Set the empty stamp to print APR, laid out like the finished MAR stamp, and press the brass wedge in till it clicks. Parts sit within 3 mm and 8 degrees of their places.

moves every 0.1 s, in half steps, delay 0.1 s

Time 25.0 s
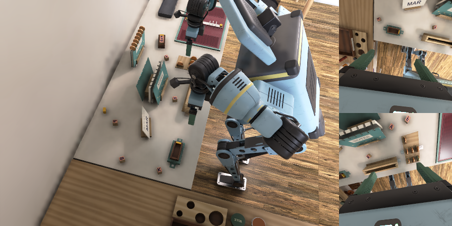C556 R535750517500600500528500596110e570709584 L533727410501600500527500596110e591688363

hold
B500502501
B501505505
B501511511
B502517516
B503522520
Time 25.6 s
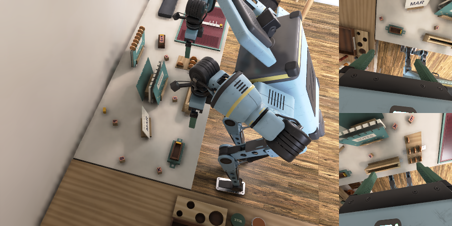C556 R533750510500600500525500597110e566709578 L534727403501600500524500597110e593688358

B503525525
B503529529
B503532531
B504535533
B504536534
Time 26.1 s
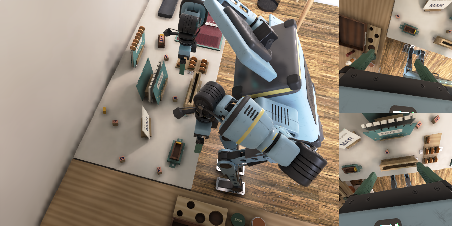C556 R524750483500600500514500599110e549709554 L537727376501600500514500599110e601688338

B504536535
B503535534
B503534533
B503532531
B503530529
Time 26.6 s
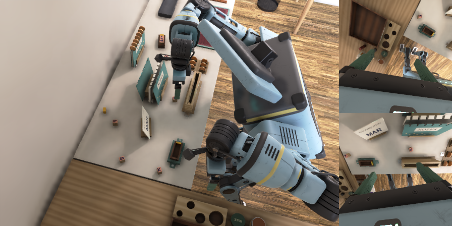C556 R518750450500600500502500600110e534709525 L544727346501600501501499600110e613688317

B503526525
B503521520
B502516516
B501511511
B501506506
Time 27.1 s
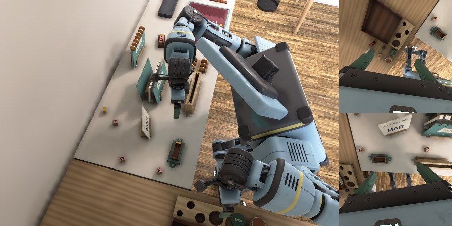C556 R517750431500600500494500600110e527709507 L550727330501600501494499600110e621688305

hold
hold
hold
hold
hold
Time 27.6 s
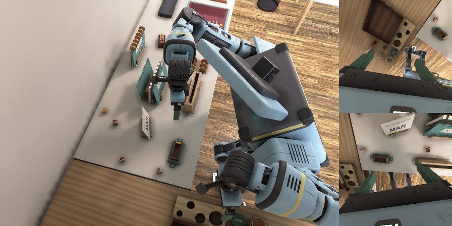C556 R517750431500600500494500600110e526709506 L550727329501600500493500600110e621688305

hold
hold
R502518521500518500460
R504536544500538500460
R503552566500554500460
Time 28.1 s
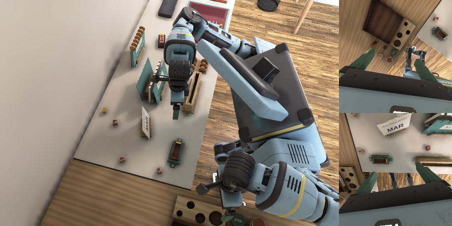C556 R517754435500600500508500600093e527711511 L550727329501600501493499600110e621688305

R503560576500566500460
R506564579500570500460e523520579
R506564579500570500500e528520578
R506564579500570500500e529528574
R506566579500570497500e533530574
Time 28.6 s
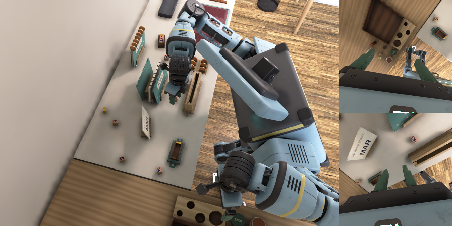C556 R518771457499600500566500575039e533717532 L550727329501600501493499600110e621688305

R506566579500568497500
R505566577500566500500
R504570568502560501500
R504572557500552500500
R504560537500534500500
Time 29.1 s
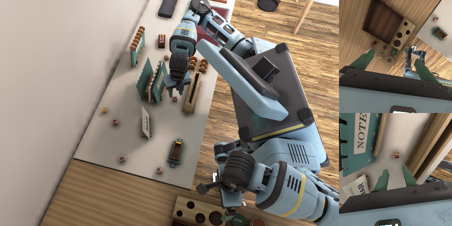C556 R519791476500600499597500525039e543728549 L550727329501600501493499600110e621688305

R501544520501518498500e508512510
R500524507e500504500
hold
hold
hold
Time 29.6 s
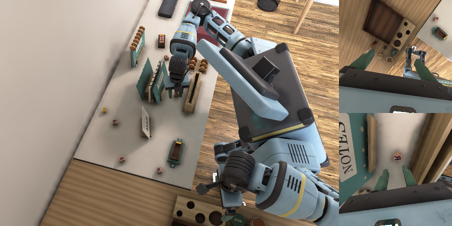C556 R519797479501600500599500517039e544730551 L550727329501600501493500600110e621688305

hold
R504484512499502502500
R507472529499506502500
R511480547502510501500
R514496556500512500500
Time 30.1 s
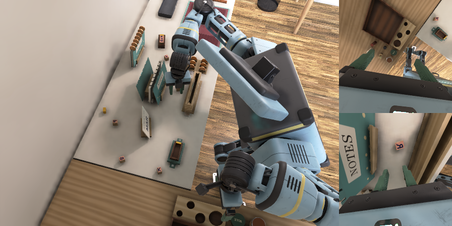C556 R521793484500600500599500513039e550730556 L550727329501600501493499600110e621688305

R512512550500510500500
R509520533500506500500
R505514513501504498500
hold
hold
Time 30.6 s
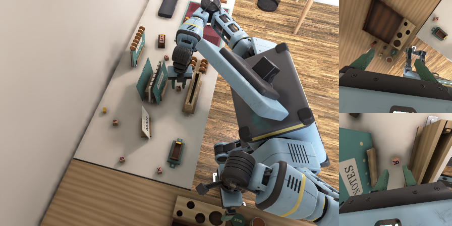C556 R523796492500600500600500507039e556733561 L550727329501600501493500600110e621688305

hold
R500508510500492500500
R503514517500486500500
R505516521500484500500
R506516519499486502500
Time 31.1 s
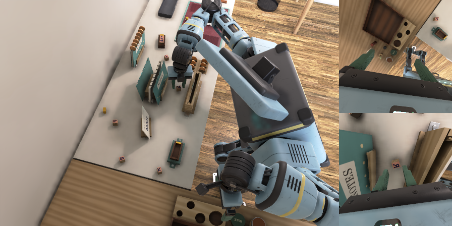C556 R523798495500600500599500516039e559735563 L550727329501600500493500600110e621688305

R504518512499490502500
R502520504500496500500
R500518500
R498514499
hold
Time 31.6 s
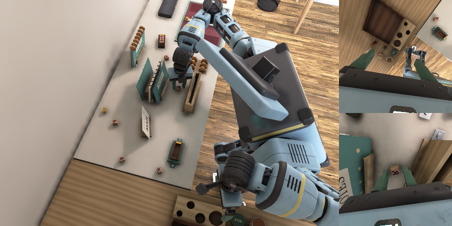C556 R523803497500600500598500520039e560737564 L550727329501600501493500600110e621688305

hold
R500500500500500500462
hold
hold
hold
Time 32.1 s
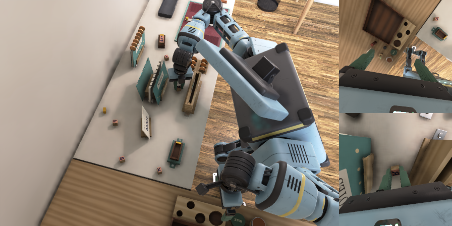C556 R523803497500600500598500520021e560737564 L550727329501600501493500600110e621688305

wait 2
R500474500e503484500
R500444497500498500500
R499426487500490500500
R498424472500476500500
R496434443500454500500e454458461
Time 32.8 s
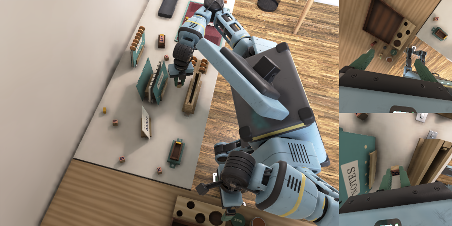C556 R524791495500600500597500525021e559731563 L550727329501600500493500600110e621687305

R497452420501434498500e436454445
R496468407500424500500e428464432
R495478402500420500500e427472427
R495490399500418500500e428476418
R495498399499416502500
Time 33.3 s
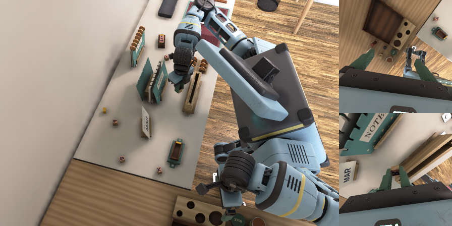C556 R522780471500600500561500579021e540722543 L550727329501600500493500600110e621688305

R495504399497416500500
R495506399498418499500
R495510399500418500500e450504404
R495514399499416502500e458504403
R495514399499416502500e464514402
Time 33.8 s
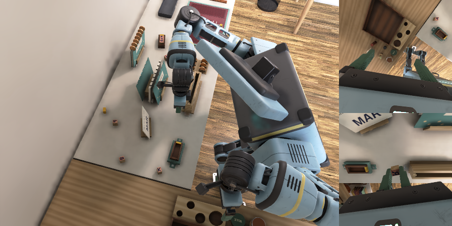C556 R521782443500600500486500599021e525722518 L550727329501600500493500600110e621688305

R495514399499418502500e471516402
R497518400500418500500e477522404
R495516402498418499500e484524404
R494516403497420500500e492520407
R495518409499424502500
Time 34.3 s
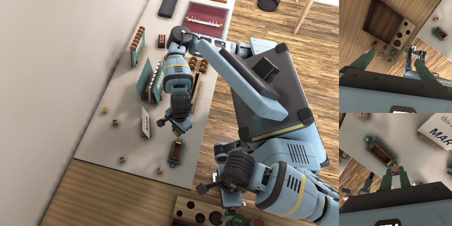C556 R520786416501600500421501561021e519728490 L550727329501600500493500600110e621688305

R496518429499440502500
R499516453499460502500
R498508479499480502500
R499502494
hold
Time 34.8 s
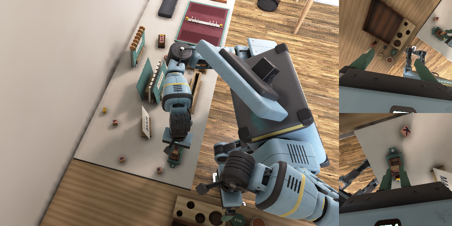C556 R519790402500600500403500525021e519731479 L550727329501600500493500600110e621688305

hold
R500512500
R501526498
R501530498
R500526500
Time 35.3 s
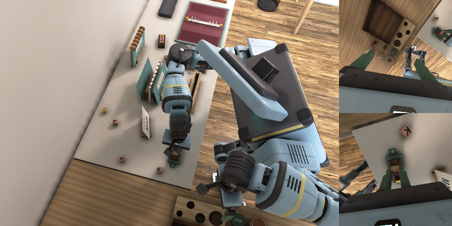C556 R519794402500600500403500525021e519734479 L550727329501600501493500600110e621688305

R500520500
R500516500
R501514498
R500512497
R498510496
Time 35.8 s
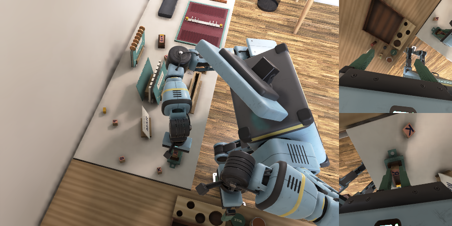C556 R519798401500600500403500525021e519736478 L550727329501600501493500600110e621688305

R498508496
R500506497
hold
hold
R501506498500500500517
hold
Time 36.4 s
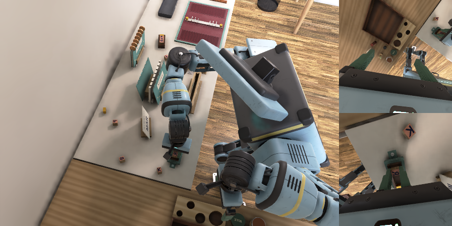C556 R519799401500600500403500525026e519737478 L550727329501600500493500600110e621688305

hold
hold
R496488502498506499500
R488462506498512499500
R471444517500530500500
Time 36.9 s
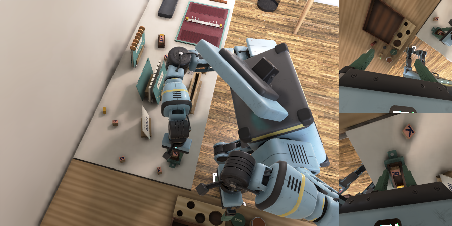C556 R518796401500600500404501529038e519735479 L550727329501600501493500600110e621689305

R451446529500556500500e500464524
R434452539500576500500e502466533
R427458545500586500500e502470536
R425462548500590500500
R424464547500590500500
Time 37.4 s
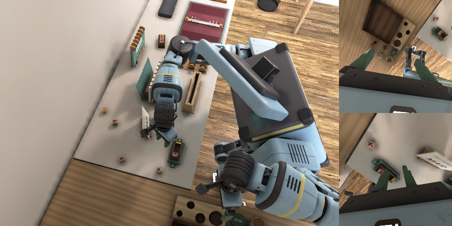C556 R501783412500600499445501584038e519727487 L550727329501600501493499600110e621688305

R422474546500592500500
R420486549502594501500
R418494550502594501500
R418498550500594500500
R420504549499596502500e499502502
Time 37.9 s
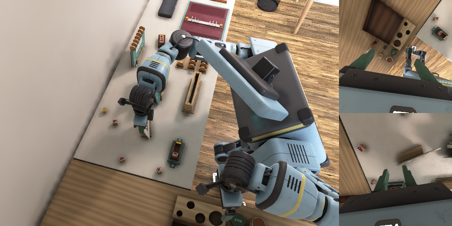C556 R480779425501600500530500595038e519726491 L550727329501600500493500600110e621688305

R421514547500594503500e499506494
R422522546500592503500e496514485
R425536545500588500500e497526481
R427546545500584500500
R431552542500580503500
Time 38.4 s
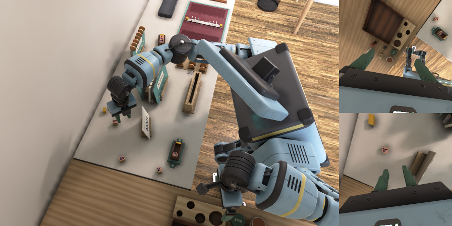C556 R459786438501600500592500539038e519731487 L550727329501600500493500600110e621688305

R445552533500564503500
R465548519502542501500
R482534509502522501500
R493514503
hold
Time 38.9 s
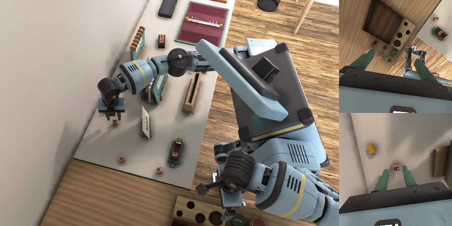C556 R450797443500600500600500504038e518739479 L550727329501600500493500600110e621688305

hold
R503512500500498500500
R506526499498496499500
R504530498
R501524498
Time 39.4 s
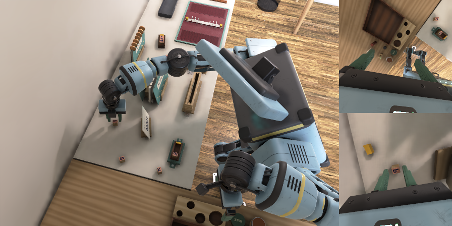C556 R451801443500600500600500506038e518741480 L550727329501600500493500600110e621688305

R500514500
hold
R500500500
R501500498500500500462
R500500500
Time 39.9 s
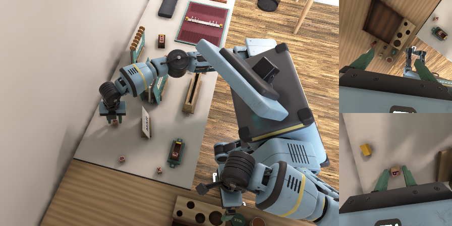C556 R451803443500600500600500506037e518742480 L550727329501600501493500600110e621688305

hold
hold
hold
hold
R500474500
R503446500
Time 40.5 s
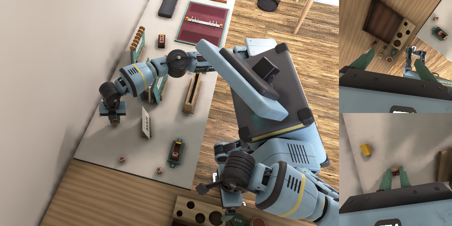C556 R451801443500600500600500506021e518741480 L550727329501600501493500600110e621688305

R515428493
R528424485500504500500
R549432476500506500500
R570446466500508500500
R579454460500510500500
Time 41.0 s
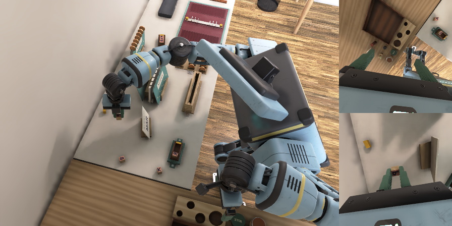C556 R461782438499600500600501502021e519728490 L550727329501600501493500600110e621688305

R582458460498512499500e508452523
R586468457500512497500
R588480454500512497500
R589492452498512499500
R590502455498510499500
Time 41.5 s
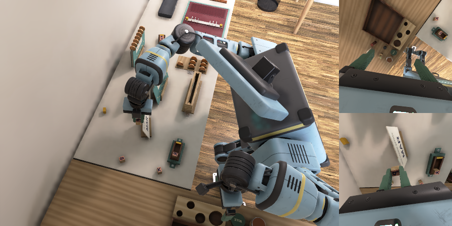C556 R484775426499600500600501491021e521718494 L550727329501600501493500600110e621688305

R589512457501510498500
R587522456501512498500
R585530455498512499500
R584538456498510499500e502496472
R579542460500510500500
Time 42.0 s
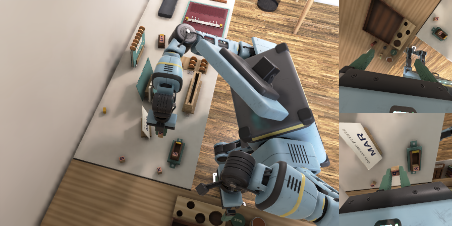C556 R508782414500600500598500481021e522716489 L550727329501600500493500600110e621688305

R572540463500510500500
R555532473498506499500
R537526482498504499500
R518514491
hold
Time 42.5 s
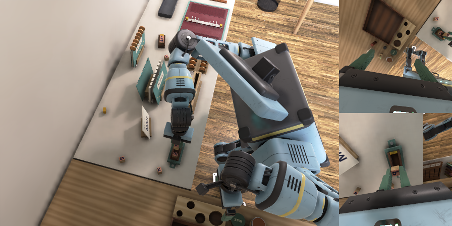C556 R521790407500600500597500475021e522718483 L550727329501600500493500600110e621688305

hold
hold
R498512499
R498524499
R498530499
R498526499
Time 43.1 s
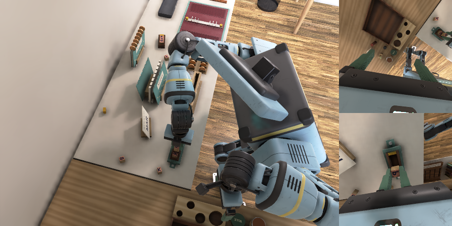C556 R521794407500600499597500475021e522720482 L550727329501600500493500600110e621688305

R500520500
R500516500
R500514497
R498512496
R498510496
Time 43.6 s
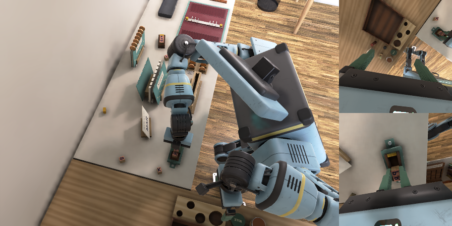C556 R521798406500600499597500475021e521722481 L550727329501600501493500600110e621688305

R500510497
hold
hold
hold
R501508498501500498517
hold
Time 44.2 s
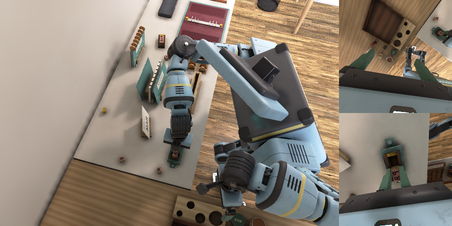C556 R521798406500600501597501475021e521723480 L550727329501600500493500600110e621688305

hold
hold
R498486506497500500500
R499462516497502500500
R495450538497508500500e507462546
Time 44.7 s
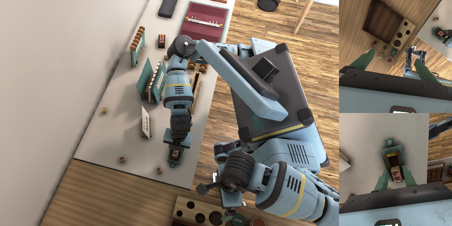C556 R520796408500600499597500474038e521721483 L550727329501600501493500600110e621688305

R493454566494514501500
R491462589493518503500
R490466602493522503500
R490470605493522503500
R490472605493522503500
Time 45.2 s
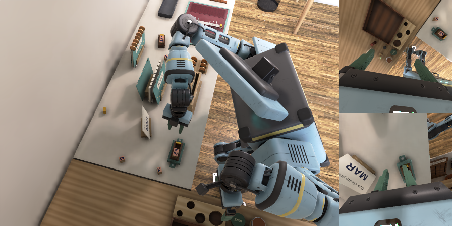C556 R518785431496600493591500458038e525714510 L550727329501600501493499600110e621688305

R488472604493522503500e544492616
R488470604493520503500e553494613
R488472604493520503500e561502608
R488472604494522505500e563522605
R488472604494522505500e567538603
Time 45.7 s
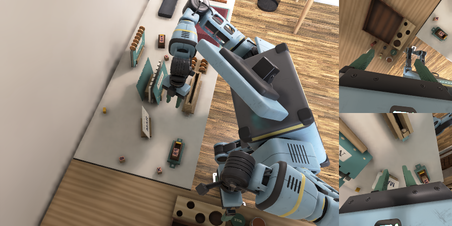C556 R515777460491599487580500441038e540715541 L550727329501600501493499600110e621688305

R488472604494522505500e571542591
R488474604495522504500e572548582
R487476606495522507500
R486482607495522507500
R486490607495520507500
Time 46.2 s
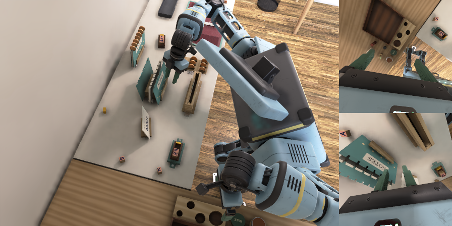C556 R512771489482597484566500425038e562727563 L550727329501600501493499600110e621688305

R486494607495522507500
R485498609495522507500
R487502610495522507500
R486508607497522508500
R488524591498518506500
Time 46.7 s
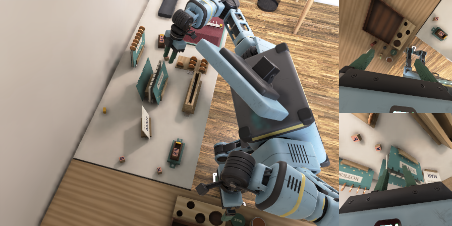C556 R508771519473595484550500413038e583739573 L550727329501600501493499600110e621688305

R491548565499512504500
R496574537500508503500
R500592514499504502500
R502590501
R501570498
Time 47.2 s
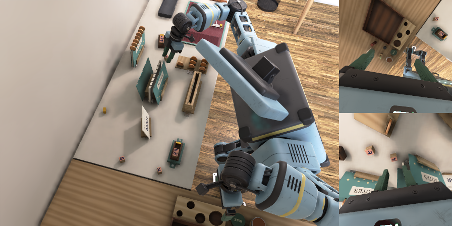C556 R507790529470594485544500410038e591744574 L550727329501600501493500600110e621688305

R500542500
R500518500
hold
hold
R496508499
R492518501500498500500
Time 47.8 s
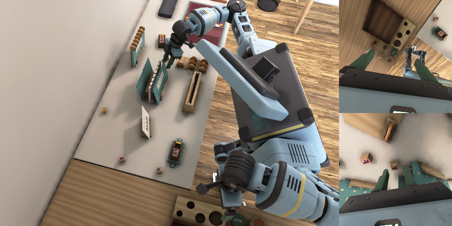C556 R507796529469594485544500410038e591745574 L550727329501600500493500600110e621688305

R494522501
R498522499
R500518500
R500512500
R500506500
